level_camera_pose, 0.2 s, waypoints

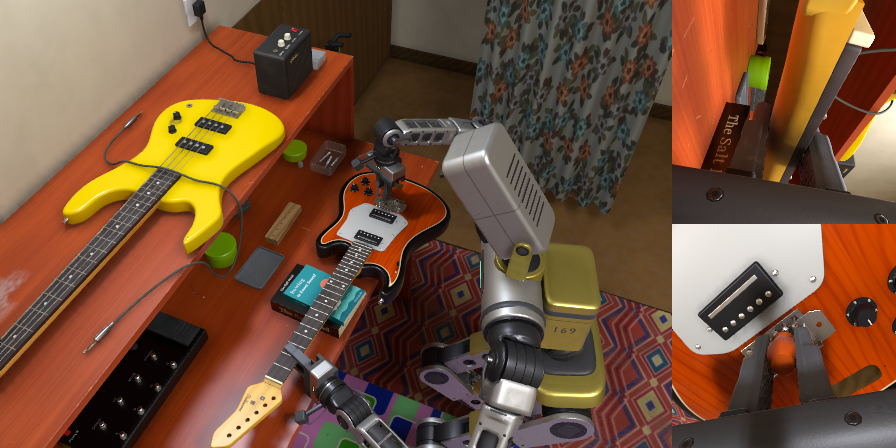R 96 1264 1293, -3 100 -5, -60 2 80, 17. L -140 1283 800, -68 1 73, 3 -100 5, 22. Base. Camera 1368, -2 73 68, 100 3 0
R524816573497600495440502580017 L465821450432501573503400505022 B500500500

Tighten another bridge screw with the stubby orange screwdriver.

R524816573498600495425501566010 L465822450432501573503400505000
